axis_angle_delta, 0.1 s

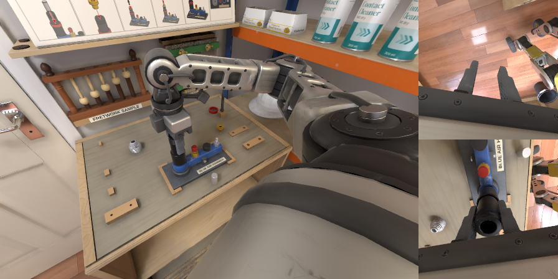R 372 -242 141, 0 0 -100, -98 20 0, 35. L 310 310 239, 0 0 -100, -71 -70 0, 35. Base. Head -49 44. Camera 94 -62 471, 47 -54 -69, -75 -66 0

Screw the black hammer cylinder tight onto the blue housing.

right position: 0.0 -0.1 0.0; rotation: 0.00 0.00 -1.00 2.3; gripper: 2.2
left position: 0.0 0.0 0.0
base: 0.0 0.0 0.0
